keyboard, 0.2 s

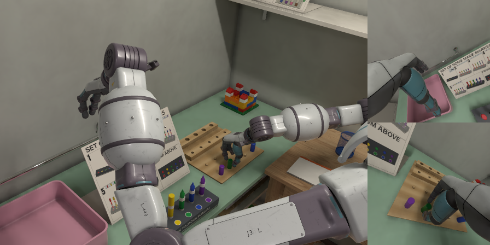R 260 1001 1282, 1 100 0, -57 0 82, 16, tips 22 32 153, 23 84 154, 9 55 92. L -192 585 908, 0 100 0, 77 0 -64, 119, tips 22 14 152, 30 -130 154, 6 -130 154. Base. Camera 1050, 3 54 84, 100 -6 0

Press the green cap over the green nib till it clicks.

R> f3 x6 thumb 0 6 -2 index 1 -6 -2 middle 0 -1 -1
